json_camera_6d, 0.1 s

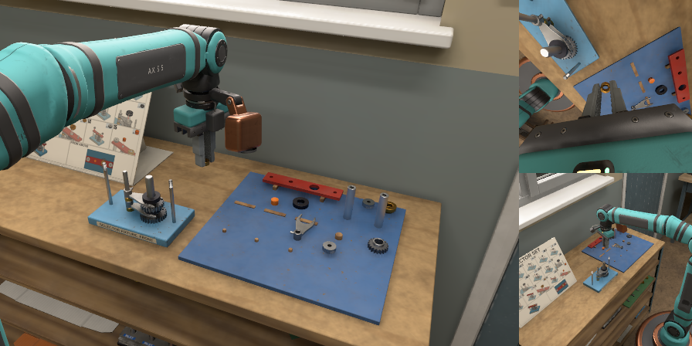R -113 -31 926, -2 86 51, 64 -39 67, 17. Base. Camera 619, 3 -85 -52
{"arm": {"position": [-0.113, -0.031, 0.926], "rotation": [-0.771, -0.341, 0.538, 0.636, -0.386, 0.668], "gripper": 0.017}, "base": [0.000, 0.000, 0.000]}

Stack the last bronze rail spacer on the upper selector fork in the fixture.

{"arm": {"position": [-0.194, -0.034, 0.926], "rotation": [-0.781, -0.345, 0.520, 0.624, -0.389, 0.678], "gripper": 0.009}, "base": [0.000, 0.000, 0.000]}
